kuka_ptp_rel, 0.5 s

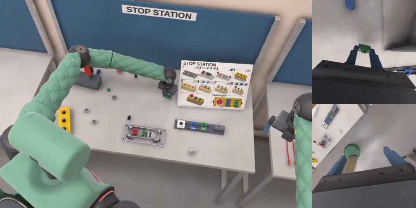R joints 129 75 -97 107 -71 116 -145, 605 -534 649, 0 0 -100, 0 -100 0, 110. L joints 81 27 -105 80 -95 69 -118, 876 99 51, 1 0 -100, 13 -99 0, 35. Torso joints 839. Base. Camera 1 -429 1525, 45 31 -84, 59 -80 2

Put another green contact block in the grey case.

R: PTP_REL {A1 -0.06, A2 -0.08, A3 -0.04, A4 -0.19, A5 -0.04, A6 -0.02, A7 -0.12}
L: PTP_REL {A1 1.42, A2 4.77, A3 -0.66, A4 17.08, A5 -4.31, A6 1.64, A7 55.54}
L: GRIP(24.7)
